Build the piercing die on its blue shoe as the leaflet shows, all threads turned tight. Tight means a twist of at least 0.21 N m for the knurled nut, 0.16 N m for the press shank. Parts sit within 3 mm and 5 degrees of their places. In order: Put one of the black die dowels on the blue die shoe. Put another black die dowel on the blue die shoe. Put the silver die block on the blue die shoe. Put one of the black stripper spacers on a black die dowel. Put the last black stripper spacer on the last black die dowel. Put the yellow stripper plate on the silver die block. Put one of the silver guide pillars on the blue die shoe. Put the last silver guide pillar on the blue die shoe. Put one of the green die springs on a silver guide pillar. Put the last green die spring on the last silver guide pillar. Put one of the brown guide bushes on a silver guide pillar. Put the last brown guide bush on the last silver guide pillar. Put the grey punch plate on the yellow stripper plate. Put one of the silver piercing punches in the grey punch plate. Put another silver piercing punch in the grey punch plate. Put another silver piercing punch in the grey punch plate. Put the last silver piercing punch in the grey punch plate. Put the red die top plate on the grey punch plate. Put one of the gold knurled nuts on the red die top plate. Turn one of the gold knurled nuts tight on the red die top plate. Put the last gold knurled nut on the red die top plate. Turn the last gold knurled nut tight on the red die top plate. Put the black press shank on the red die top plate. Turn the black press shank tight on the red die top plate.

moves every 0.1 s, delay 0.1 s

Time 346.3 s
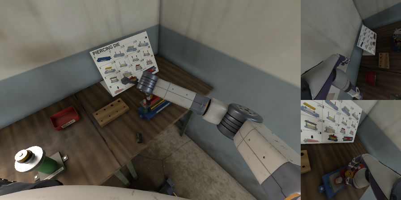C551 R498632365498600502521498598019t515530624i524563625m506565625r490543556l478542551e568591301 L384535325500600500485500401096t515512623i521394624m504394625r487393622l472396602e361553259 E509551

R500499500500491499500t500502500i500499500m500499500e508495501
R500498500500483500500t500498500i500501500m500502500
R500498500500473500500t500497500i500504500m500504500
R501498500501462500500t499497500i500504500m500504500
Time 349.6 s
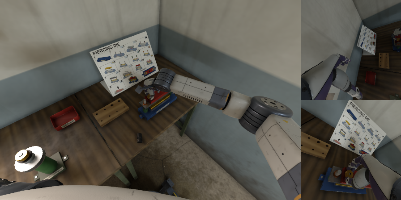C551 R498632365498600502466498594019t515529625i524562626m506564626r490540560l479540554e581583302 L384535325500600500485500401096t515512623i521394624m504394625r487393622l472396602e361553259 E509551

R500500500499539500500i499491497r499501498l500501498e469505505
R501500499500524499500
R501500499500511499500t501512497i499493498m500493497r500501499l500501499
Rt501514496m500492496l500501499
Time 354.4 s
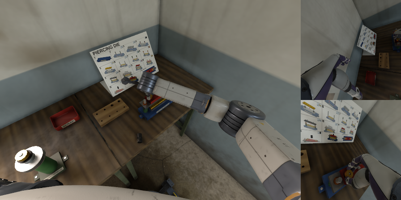C551 R498632365498600502521499598019t515530624i524563625m506565625r490541557l478541551e569588302 L384535325500600500485500401096t515512623i521394624m504394625r487393622l472396602e361553259 E509551

R500499500500491499500t500503500i500498500m500498500
R500498500501482500500t500499500i500501500m500501500
R501497500501473500500t500497500i500503500m500504500
R501498500500461500500t499495500i500507500m500506500r500500501l500500501
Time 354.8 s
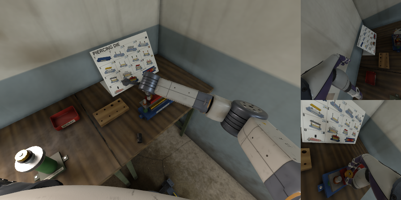C551 R498632365499600502510498599021t516528625i524563626m506565626r490541557l478542551e571588302 L384535325500600500485500401096t515512623i521394624m504394625r487393622l472396602e361553259 E509551

R500499500500453499500m500504500r500499502e531487497
R500500500501449500500r500499506l501498505
R500500500501449500500i499501500r500499505l500499504
R500501500501451500500l500499502e511482503
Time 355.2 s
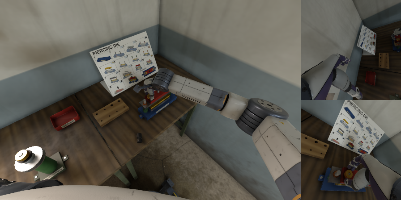C551 R498631365499600502455498589032t515523625i524570626m506570625r490540559l478541553e581583301 L384535325500600500485500401096t515512623i521394624m504394625r487393622l472396602e361553259 E509551

R500500500501454500500r500500502l500500502
R500500500500458500500r500500502e494489506
R499502500500462500500r500500502
R499501501500470500500r500500502l500500502
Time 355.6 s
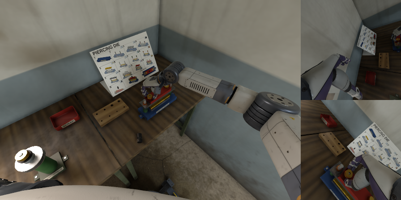C551 R498632365499600502412498547032t515523625i523570626m506570625r490540564l478540557e583578303 L384535325500600500485500401096t515512623i521394624m504394625r487393622l472396602e361553259 E509551

R499501500500483501500r500500502
R500500500
R501501499500499500500l501499501
R501500500
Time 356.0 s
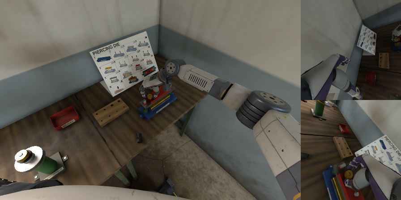C551 R498632365498600502402498521032t515523625i523570626m506570625r490540566l478540559e579579303 L384535325500600500485500401096t515512623i521394624m504394625r487393622l472396602e361553259 E509551

Rt500505500i500495500m500496500
Rt500506500i500494500m500495500
R499500501500501500500t500506500i500493500m500495500
R500500500500502500500t500505500i500493500m500495500
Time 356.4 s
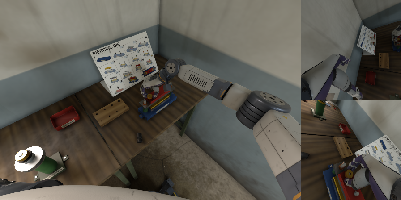C551 R498632365498600502402498521025t515527625i523566626m506567625r490540566l479539560e579579304 L384535325500600500485500401096t515512623i521394624m504394625r487393622l472396602e361553259 E509551

R500500500500502500500t500500499i500498500m500495500
R501500500500502500500t500504499i500497499m500499499
R500500500500503500500t501510497i499495498m500497498r500501498l500500499
R501500500500509500500t501516496i499492497m499494497r500500497l500500497
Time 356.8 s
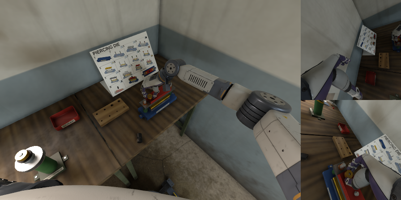C551 R498632365498600502403498523022t515527625i524563626m507564626r490540566l479539560e580579304 L384535325500600500485500401096t515512623i521394624m504394625r487393622l472396602e361553259 E509551

R500500500500518500500t502516495m499493497r500500497l501500497
R500500500500529501500r500500497e513502495
R500500500500538501500t502515496i498492498r500500497l501501497e511509493
R500500500499544501500r500500497
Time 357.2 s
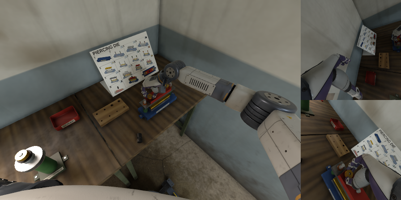C551 R498632365499600502410498544019t515529624i524563625m506564625r490540563l479539557e583578303 L384535325500600500485500401096t515512623i521394624m504394625r487393622l472396602e361553259 E509551

R500500500499547501500t502514496r500500497l500500498
R500500501499550501500i498491497r500500497l500500498
R500500500500553501500
R500499501500555501500
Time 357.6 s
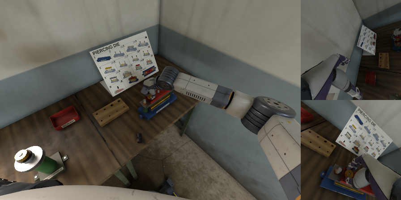C551 R498632365499600501450498587019t515530624i524563626m506564625r491540559l479540554e583583301 L384534325500600500485500401096t515512623i521394624m504394625r487393622l472396602e361553259 E509551

R500499500500549501500r499501499l500501499
R500499500500539500500
R500499500500524500500
Rr500501499l500501499
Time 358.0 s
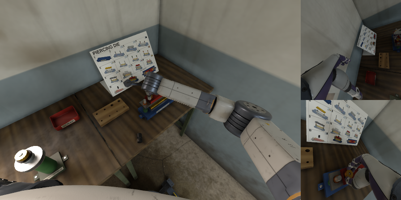C551 R498632365498600502512498599019t515529624i524563626m506564625r490541558l479541552e571588302 L384535325500600500485500401096t515512623i521394624m504394625r487393622l472396602e361553259 E509551

hold
R501499500
Rr500501499
R501499500500498500500t501508498i499495499m500496499
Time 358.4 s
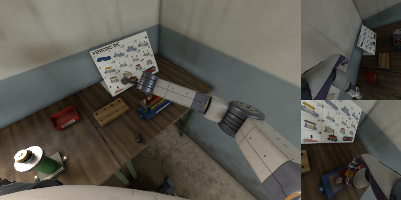C551 R498632365498600503521498598019t515529624i524563626m506564625r490541557l478542551e568588302 L384534325500600500485500401096t515512623i521394624m504394625r487393622l472396602e361553259 E509551

R501499500500495500500t500501500i500499500m500499500r500499500
R501498500500488500500t500498500i500502500m500502500r500499501
R500498500500479499500t500496500i500504500m500504500e518493499
R500498500500468499500t500496500i500507500m500506500r500500502l500499501
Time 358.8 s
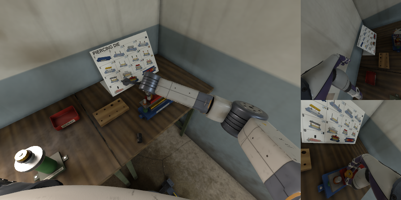C551 R498632365498600502511498599023t515527625i524565626m506566625r490541557l478542551e570588302 L384535325500600500485500401096t515512623i521394624m504394625r487393622l472396602e361553259 E509551

R500499500500457499500t500496500m500503500l500499504
R500500500500451499500t500498500i500503500r500500504l500499503
R500500500501449500500m501500500r500499504l501499505e525484498
R500500500501450500500
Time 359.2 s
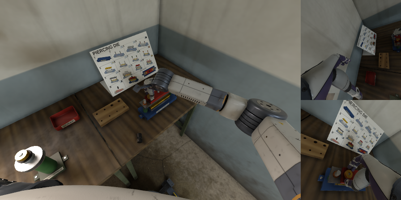C551 R498631365500600502456498590032t515523624i524571626m506570625r490541560l478540555e580585301 L384535325500600500485500401096t515512623i521394624m504394625r487393622l472396602e361553259 E509551

R501500500501453500500t500501500r500500502l501499504e508482504
R500501500500455500500r500500502l500500502
R500501501500459500500r500500502e491492506
R499502500500464500500r500500502l500500501
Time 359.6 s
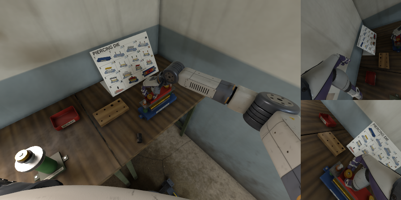C551 R498632365500600502412499548031t515524624i524571626m507570625r490540564l479539559e584579302 L384535325500600500485500401096t515512623i521394624m504394625r487393622l472396602e361553259 E509551

R499501500500475500500r500500502
hold
hold
hold
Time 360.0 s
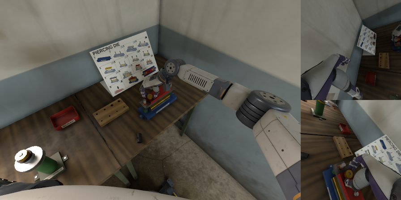C551 R498632365499600502402499521031t515524624i524571626m507570625r490540566l479539560e579578304 L384535325500600500485500401096t515512623i521394624m504394625r487393622l472396602e361553259 E509551

Rt500503500i500495499m500498500
R500500500500501501500t500505500i500493499m500495500
Rt500505500i500494500
R500500500500502500500t500505500i500496500m500495500
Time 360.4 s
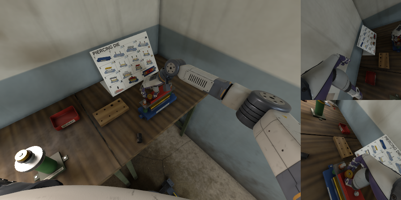C551 R498632365498600502402498522024t515527624i524565625m507566625r490540566l479539560e579579304 L384535325500600500485500401096t515512623i521394624m504394625r487393622l472396602e361553259 E509551

R500500500500502500500t500499500i499500500m500495500
R501500500500504500500t500505498i499498499m500498499
R501501500500511500500t501511497i499495499m499496498r500501498l500500498
R501501500500520500500r500500497l501500497
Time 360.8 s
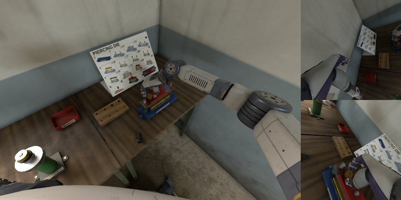C551 R498632365498600502403498526022t515528624i523564625m507565626r490540566l479539560e580579303 L384535325500600500485500401096t515512623i521394624m504394625r487393622l472396602e361553259 E509551

R500500500500531501500e512505494
R500500500500539501500i499495498r500500497l501501497e509512492
R500500500499544501500i499494498r500500497
R500500500499547501500t502511497m500495498r500500497l500500498
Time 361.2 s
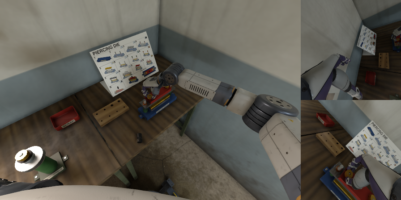C551 R498632365499600502422497563020t514529624i524564625m506565625r490540562l479540556e584580302 L384535325500600500485500401096t515512623i521394624m504394625r487393622l472396602e361553259 E509551

R500500500499549501500t502512497i499493498m500494498r500500497l500500498
R500500500500553501500i499492498l500500498
R500500501500554501500t502512497r500501498l500501498
R500500501500548501500r499501498l500501498e465510505
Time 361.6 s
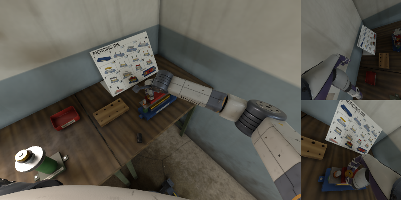C551 R498632365498600502477497597019t515530624i524564625m506564625r491540558l479540553e580585301 L384535325500600500485500401096t515512623i521394624m504394625r487393622l472396602e361553259 E509551

R500500500499538500500
R500500500499522500500
Rr500501499l500501499
hold
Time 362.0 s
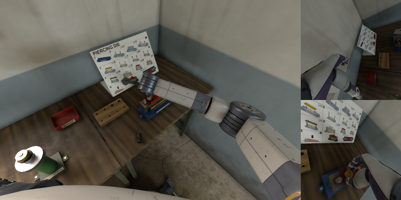C551 R498632365498600502521498598019t514529624i524563625m506564625r490541557l478541552e569589302 L384535325500600500485500401096t515512623i521394624m504394625r487393622l472396602e361553259 E509551

hold
Rr500502499
R500500500500498499500t501507499i499496499m500497499r500501500
R500499500500494499500t499500500i500500501m500499500r500499500
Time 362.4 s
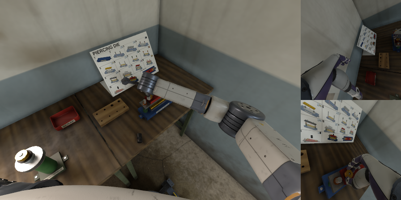C551 R498632365498600502521498598019t514529624i524563625m506564625r490543556l478542551e569589302 L384535325500600500485500401096t515512623i521394624m504394625r487393622l472396602e361553259 E509551

R500499500500487500500t500498500i500502500m500502500
R500498500500478500500t500496500i500504500m500504500
R500498500500467500500t500495500i500506499m500506500r500499502l500499501e527491498
R500498500501456499500i499505500r500499503l501497503
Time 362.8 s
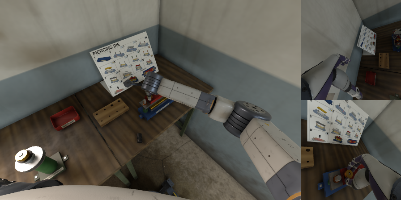C551 R498632365499600502500498600026t514526624i525567626m506567625r490541556l478542551e572588302 L384535325500600500485500401096t515512623i521394624m504394625r487393622l472396602e361553259 E509551

R501500500501450499500t501499500i499502500m501502500r500499507l500499504
R501500500501449499500l500499503
R501500500501451500500l500501504e516481502
R500500501501454500500r500500502l501499504
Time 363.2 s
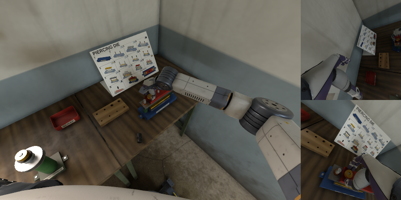C551 R498632365500600502440498580031t515524624i524570626m506570625r490540563l478540555e582583301 L384535325500600500485500401096t515512623i521394624m504394625r487393622l472396602e361553259 E509551

R500500501500455500500r500500502l501499504
R500501501500460500500r500500502
R500502500500465500500r500500502
R499501500501477500500
